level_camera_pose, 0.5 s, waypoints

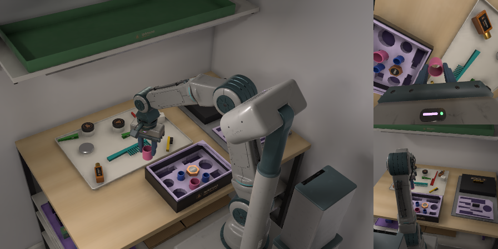R -94 1036 1115, -1 100 0, -94 -1 33, 36. Base. Camera 1145, 3 63 77, 100 -4 0
R477759529499600500406499533036 B500500500

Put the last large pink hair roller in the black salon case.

R495766511500600500408500539000
